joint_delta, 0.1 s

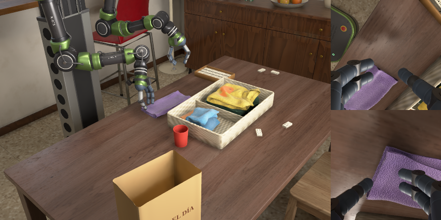R joints -42 -2 96 -40 -103 -63, 412 -29 48, 19 5 -98, -23 97 1, 38, tips 0 -28 145, 12 27 146, -12 27 146. L joints 7 -23 131 -11 -62 -159, 399 275 152, 14 -2 -99, 90 43 12, 36, tips 0 27 145, 12 -26 146, -12 -26 147. Torso joints 665. Base. Camera 1334 -1145 864, -51 69 -51, 82 57 -4

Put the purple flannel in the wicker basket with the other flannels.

R527540454542450545500t500500500i500500500m500500500 Lt500500500i500499500m500500500 B500500500
